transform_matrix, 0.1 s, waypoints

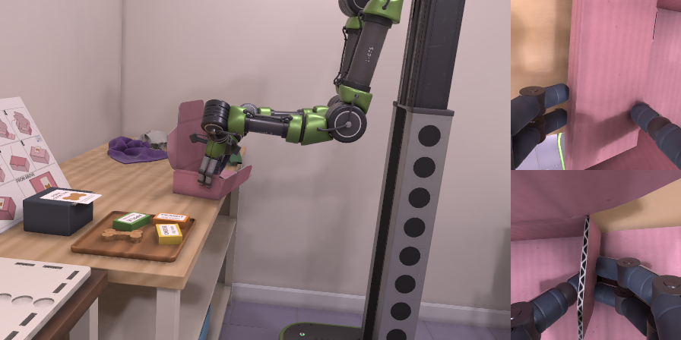R 526 -93 22, 40 0 -92, -18 -98 -8, 0, tips 0 -9 144, 12 6 145, -12 3 144. L 505 116 59, 18 -23 -96, -22 -96 19, 50, tips 0 38 145, 12 -29 146, -12 -30 146. Base. Camera 310 1495 414, 4 -97 -22, -99 -6 8
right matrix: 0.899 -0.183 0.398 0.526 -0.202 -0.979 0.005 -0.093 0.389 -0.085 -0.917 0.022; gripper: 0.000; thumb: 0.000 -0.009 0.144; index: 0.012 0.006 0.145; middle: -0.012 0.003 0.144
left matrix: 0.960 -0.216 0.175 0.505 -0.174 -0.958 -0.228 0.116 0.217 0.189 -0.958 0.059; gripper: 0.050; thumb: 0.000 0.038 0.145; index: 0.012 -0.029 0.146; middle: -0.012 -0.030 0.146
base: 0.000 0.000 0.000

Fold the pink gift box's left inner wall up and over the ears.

right matrix: 0.900 -0.181 0.397 0.526 -0.199 -0.980 0.005 -0.094 0.388 -0.083 -0.918 0.018; thumb: 0.000 0.015 0.131; index: 0.012 -0.012 0.136; middle: -0.012 -0.012 0.137
left matrix: 0.960 -0.211 0.186 0.507 -0.175 -0.966 -0.192 0.117 0.220 0.152 -0.964 0.054; gripper: 0.036; thumb: 0.000 0.028 0.145; index: 0.012 -0.028 0.146; middle: -0.012 -0.027 0.146
base: 0.000 -0.001 0.001
